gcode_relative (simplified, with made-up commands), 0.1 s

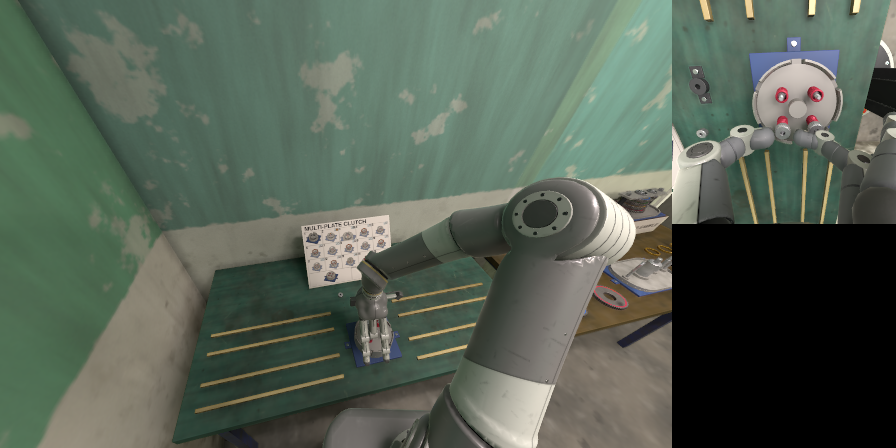R 439 61 99, 0 0 -100, -99 -14 0, 22, tips 0 -24 158, 30 124 157, 0 22 161, -30 125 157. Base. Camera 26 158 865, 78 2 -63, 3 -100 0

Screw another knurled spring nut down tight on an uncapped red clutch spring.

G91 G1 X0.0 Y0.0 Z0.0 A0.0 B0.0 C0.0 S22.7
